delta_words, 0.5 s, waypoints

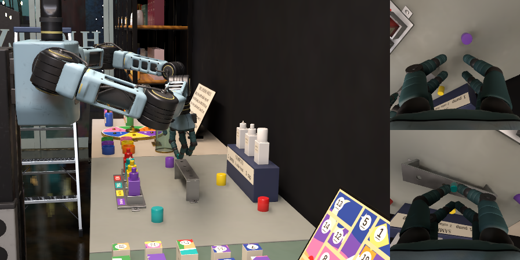R -30 398 1672, 7 100 6, -52 -2 85, 8, tips 18 -14 131, 19 10 131, -19 5 130, -19 -6 130. L -76 373 1909, 0 100 0, 46 1 89, 28, tips 19 22 131, 19 -22 131, -19 -22 131, -19 22 131. Base. Camera 523, 0 19 98, 100 -2 0

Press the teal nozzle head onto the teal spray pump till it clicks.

R left 135 up 21 away 23 ccw 13 close 8t500512495i500480490m500482491r500517491 L right 0 tipaway 0 open 1t500500500i500500500m500500500r500500500 B500500500
